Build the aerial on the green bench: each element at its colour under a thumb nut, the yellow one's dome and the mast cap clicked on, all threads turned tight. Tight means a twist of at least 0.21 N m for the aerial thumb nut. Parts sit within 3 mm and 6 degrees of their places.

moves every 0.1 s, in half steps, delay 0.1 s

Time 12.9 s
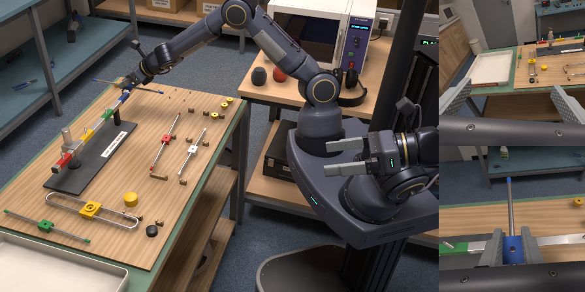C538 R414699593425561526532499595025e517615557 L554637415406531517526527593110e675618448

R480502518
R485506510
R490510507
R495512503
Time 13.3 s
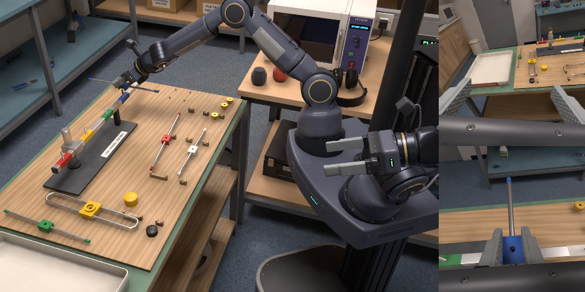C538 R409701596426562525532500595025e517620567 L554637415406531517526527593110e675618448

R498510501
R499508498
R499510498
R500512500
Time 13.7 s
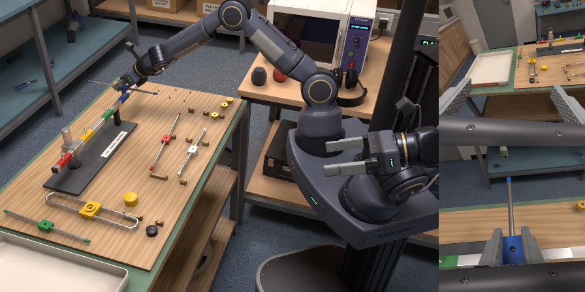C538 R409703596426562525532500595025e515622567 L554637415406531517526527593110e675618448

R503514501
R502516499
R502520499
R503522501
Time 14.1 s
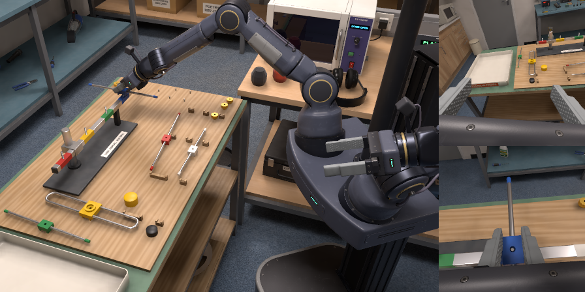C538 R408707596426562525532500595025e513623565 L554637415406531517526527593110e675618448

R503520501
R502512499
hold
hold
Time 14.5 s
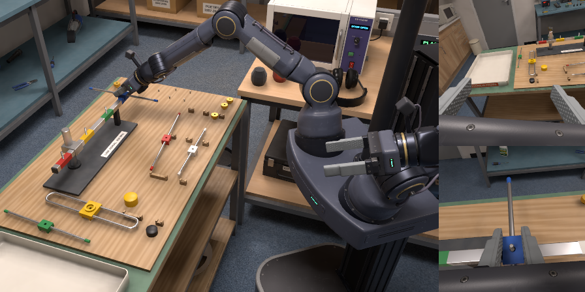C538 R408710597425562525532500595025e510626562 L554637415406531517526527593110e675617448

R503498501500500500514
hold
hold
hold
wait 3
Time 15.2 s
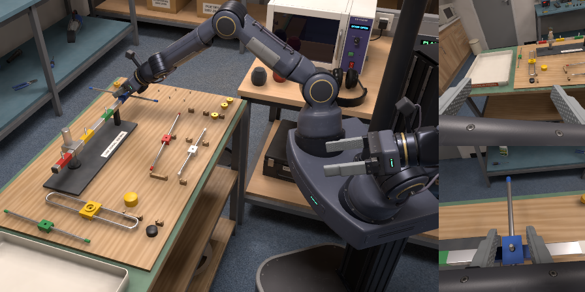C538 R408710597426562525532500595039e510626562 L554637415406531517526527593110e675618448

hold
R511476495500498500500
R523456488500496500500
R539452475500484500500
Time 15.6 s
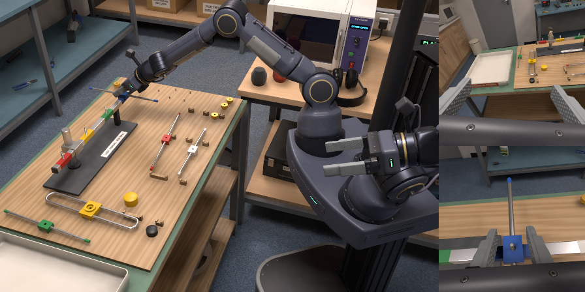C538 R410708596425562525531500595039e511625562 L554637415406531517526527593110e675618448

R550468460500472500500
R557484456500466500500
R557498451500462500507
R557504451500460500500
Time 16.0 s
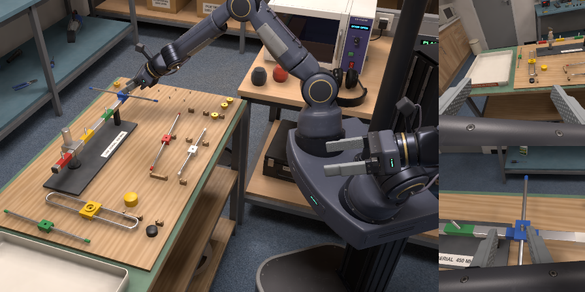C538 R419702588422562510513500599039e521615568 L554637415406531517526527593110e675617447

R557504451500460500500
R559506447500460500500
R558508450498462501500
R558512453497462499500
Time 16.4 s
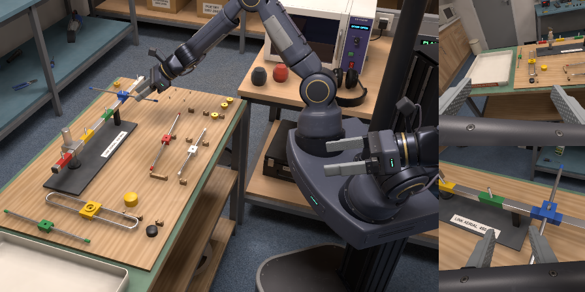C538 R431703578422562489485499599046e529611575 L554637415406531517526527593110e675617447

R558516453499462498500
R559518455500462500500
R559520452500462500500
R559524452500460500500
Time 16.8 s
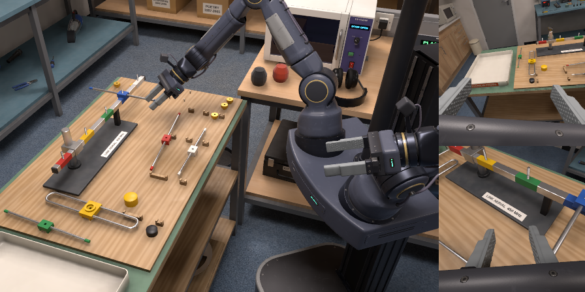C538 R443707569428561468459499591046e532610577 L554637415406531517526527593110e675617448

R558524453500462500500
R560528454498462501500
R562528455498462501500
R563530454499460498500
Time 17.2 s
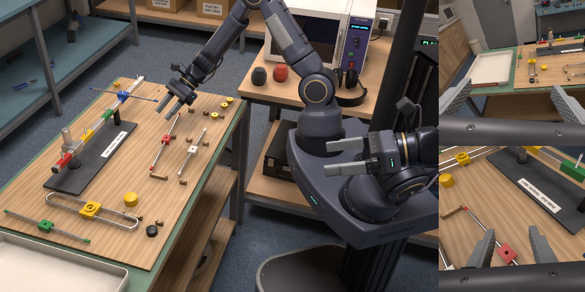C538 R456713558441561447433499574046e532611579 L554637415406531517526527593110e675618448

R560530456500462500500
R562532455500462500500
R562532455500460500500
R562532455500460500500
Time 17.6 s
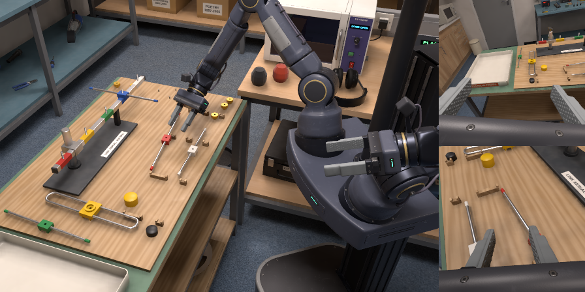C538 R467719550455561435417499556046e530614580 L554637415406531517526527593110e675618448

R559532459499464498500
R553528463499470498500
R541522471500476500500
R522512483500486500500
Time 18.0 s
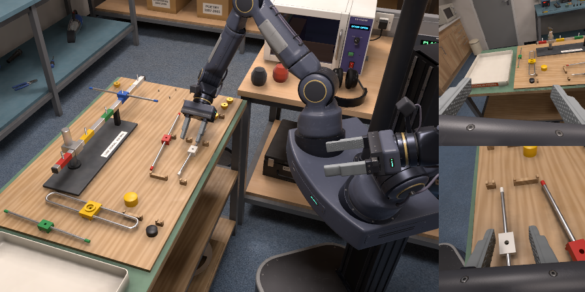C538 R479726542474561425406500533046e526618581 L554637415406531517526527593110e675618448

R508504495500494500500
hold
hold
R498512497
R496526493
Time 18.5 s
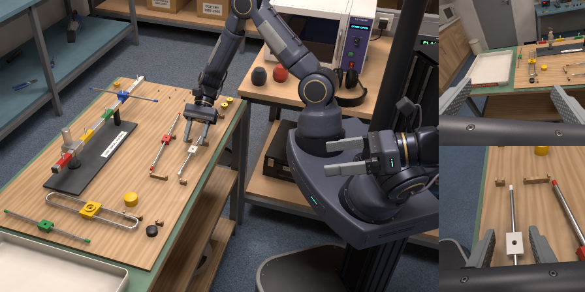C538 R480726541476561425405500531046e525619581 L554637415406531517526527593110e675618448

R497534495
R499530498500500500460
R500518500500500500460
R500506500500502500460
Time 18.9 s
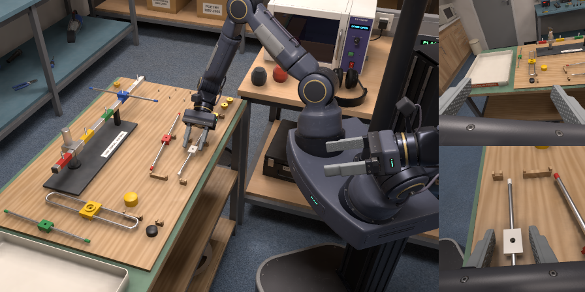C538 R479732540476561424405500530046e522624582 L554637415406531517526527593110e675618448

R502500499500502500460
R503500501500500500500
hold
hold
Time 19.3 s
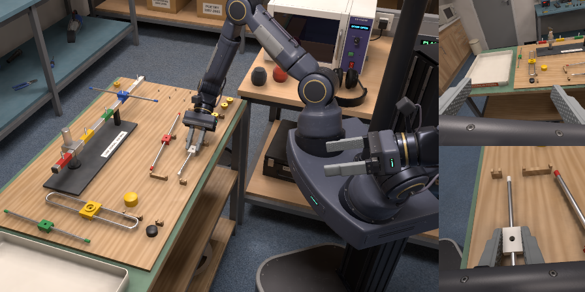C538 R479733540475561425405500531025e521624582 L554637415406531517526527593110e675618448

hold
hold
R499476503
R497452507500504500500
R486430519500514500500
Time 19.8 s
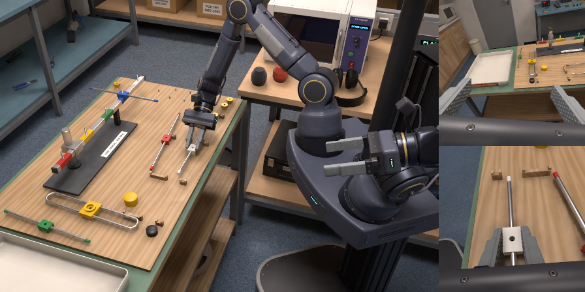C538 R479730541475561425405500531025e522623582 L554637415406531517526527593110e675618448

R475426535500524500500
R463434550500532500500
R459446558500536500500
R455452563500538500500
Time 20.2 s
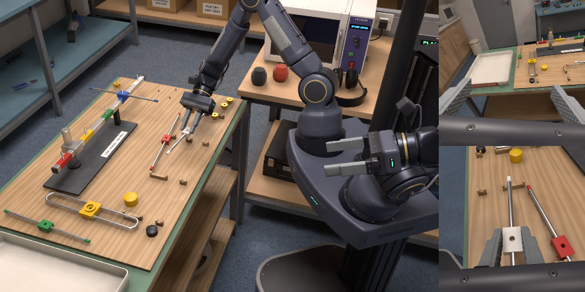C538 R473717548462561430412500548025e531613580 L554637415406531517526527593110e675617448

R456452564501540502500
R458456563501538502500
R458458563500540500500
R459464562498538501500
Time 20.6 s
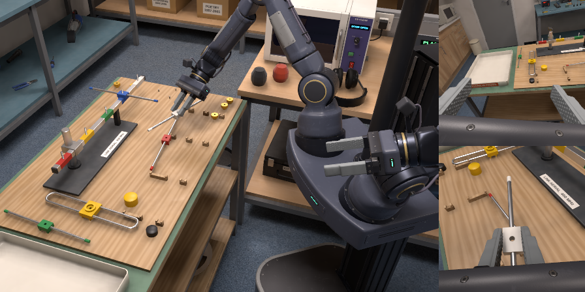C538 R463707564443561446431500573025e538607579 L554637415406531517526527593110e675618448

R459468562501538502500
R459474565501538502500
R459478565500540500500
R460482567500538500500
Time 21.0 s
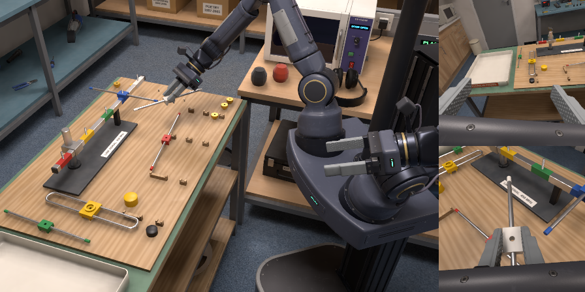C538 R456702575431561461450500587025e541605578 L554637415406531517526527593110e675618448

R461482566500538500500
R463486564500538500500
R461490566501540502500
R461492566501540502500
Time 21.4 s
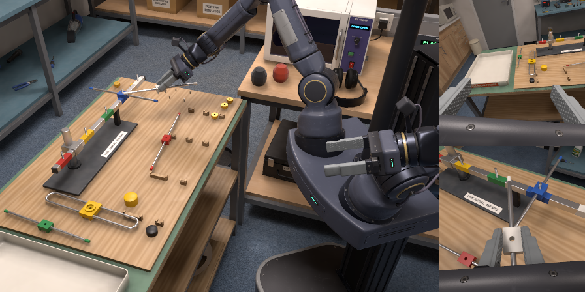C538 R446699591422561484480500598025e540605578 L554637415406531517526527593110e675618448

R463494564502538499500
R463494564500538500500
R464496566500538500500
R466498565500540500500
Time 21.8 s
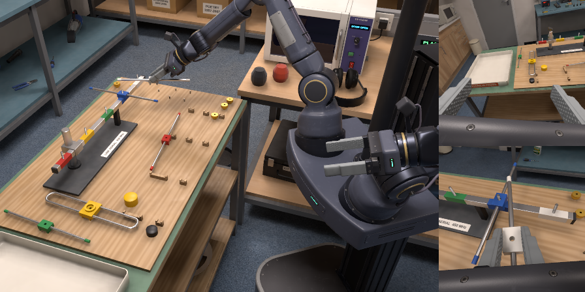C538 R439698605421561505507500600025e536608578 L554637415406531517526527593110e675618448

R467500562501538502500
R473500553503532501500
R478500543502524499500
R488496522500514500500
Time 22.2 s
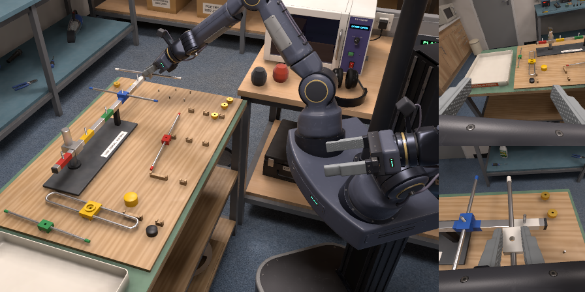C538 R433698615424561522528500596025e531610577 L554637415406531517526527593110e675618448

hold
hold
R502498499
R500500500
R492500505
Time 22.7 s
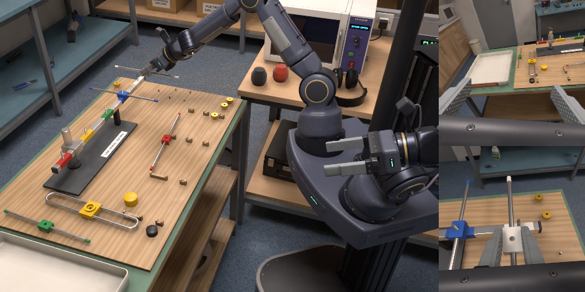C538 R432698617425561526532500595025e530612576 L554637415406531517526527593110e675618448

R484502508e515520550
R477500515e528536580
R473498520e528548587
R469494525501500502500e519552573
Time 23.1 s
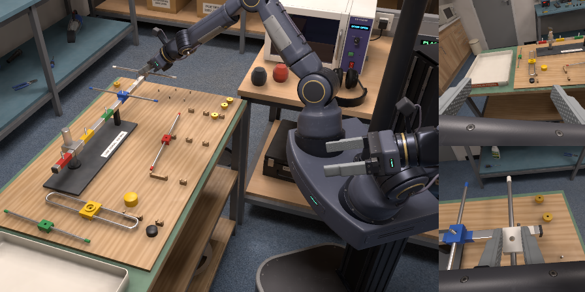C538 R429699618425562525532500595025e532615585 L554637415406531517526527593110e675618448

R475500524500500500500e507544551
R480504510e496530524
R485506507
R492510503
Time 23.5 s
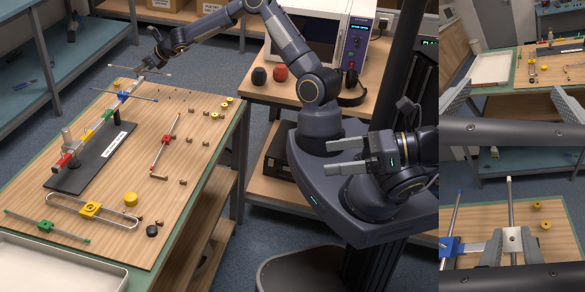C538 R424700623426562525532500595025e534624596 L554637415406531517526527593110e675618448

R494510502
R496510498
R496510498
R497508499
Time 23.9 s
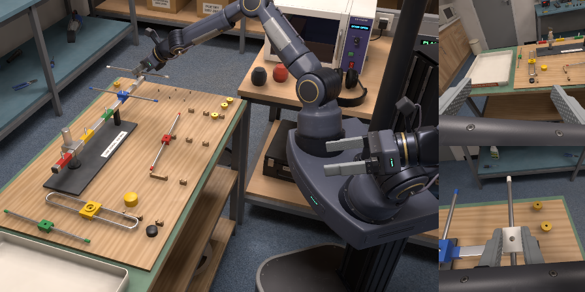C538 R422702624425562525532500595025e532627597 L554637415406531517526527593110e675618448

R500510500
R502514499
R503518498
R502520499
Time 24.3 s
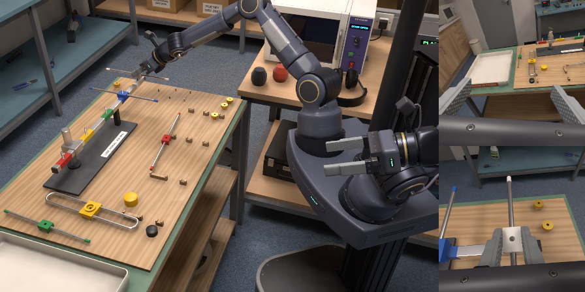C538 R421706624425562525532500595025e530628595 L554637415406531517526527593110e675618448

R502522499
R502518499
R502508499
hold
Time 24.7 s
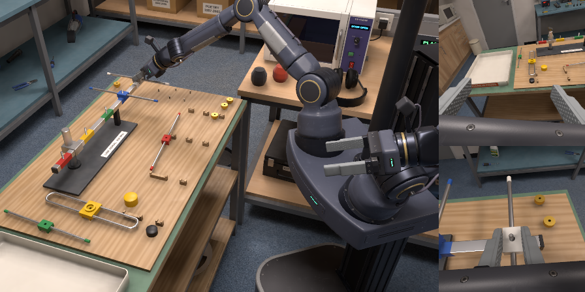C538 R421710624425561525532500595025e527629593 L554637415406531517526527593110e675618448

hold
R502500499500500500514
hold
R502498499
hold
